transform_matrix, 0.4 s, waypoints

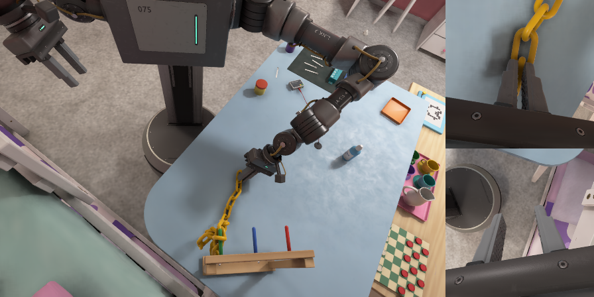R 368 -194 360, 16 37 -91, 99 -12 12, 36. L 496 242 25, 25 -54 -80, -13 -84 53, 7. Base. Camera 774 89 793, -45 10 -89, 4 99 9
right matrix: 0.069 0.985 0.156 0.368 0.919 -0.124 0.374 -0.194 0.388 0.117 -0.914 0.360; gripper: 0.036
left matrix: 0.958 -0.133 0.254 0.496 0.027 -0.840 -0.542 0.242 0.285 0.527 -0.801 0.025; gripper: 0.007
base: 0.000 0.000 0.000

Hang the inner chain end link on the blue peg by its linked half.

left matrix: 0.850 -0.519 0.092 0.516 -0.435 -0.790 -0.432 0.233 0.297 0.327 -0.897 0.106; gripper: 0.000
